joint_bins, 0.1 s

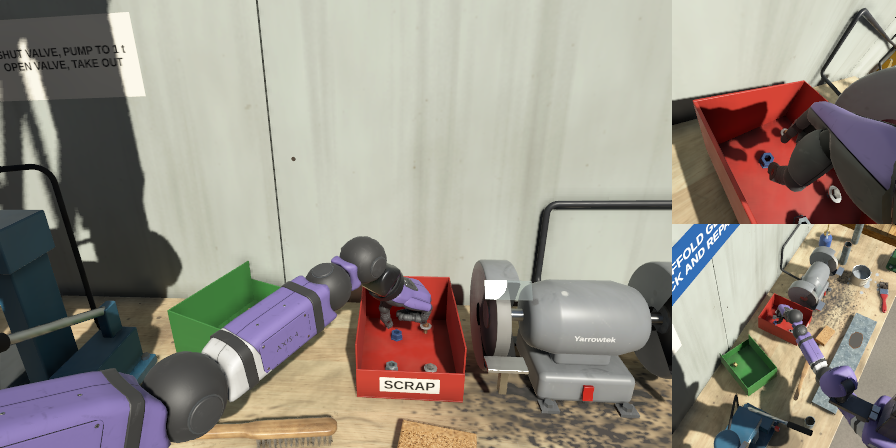R joints 35 61 44 8 -65 22, 663 -453 56, 24 14 -96, 50 -87 0, 17, tips 15 22 122, 15 72 123, 6 36 87, -9 31 78, -18 32 70. Torso joints 205. Camera -97 -435 570, 92 12 -37, 12 -99 -5

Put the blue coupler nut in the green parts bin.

127 128 122 127 134 129 46 128 128 128 128 128 128 128 128 128 128 128 128 128 128 128 128
